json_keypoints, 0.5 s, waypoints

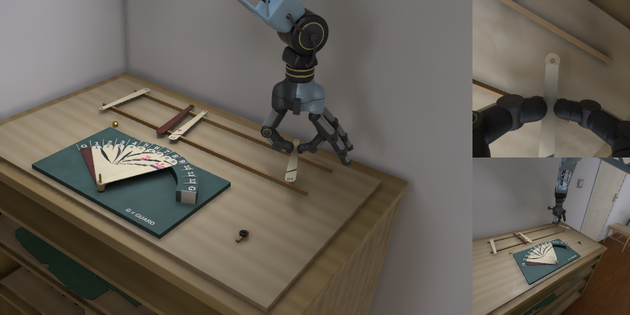R 871 -292 857, 4 -8 -100, 48 -87 9, 6, tips 0 -17 158, 30 116 164, 0 13 160, -30 112 166. Camera -65 -796 1472, 69 49 -52, 61 -79 7
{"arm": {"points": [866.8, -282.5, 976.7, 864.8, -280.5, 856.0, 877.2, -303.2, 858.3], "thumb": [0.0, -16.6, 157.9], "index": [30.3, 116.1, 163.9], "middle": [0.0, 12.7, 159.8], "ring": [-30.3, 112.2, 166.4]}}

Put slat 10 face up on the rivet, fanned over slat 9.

{"arm": {"points": [762.2, -212.6, 990.7, 760.3, -212.5, 870.3, 778.9, -219.8, 871.6], "thumb": [0.0, -14.0, 156.9], "index": [30.3, 110.1, 167.9], "middle": [0.0, 8.5, 157.8], "ring": [-30.3, 110.1, 168.0]}}
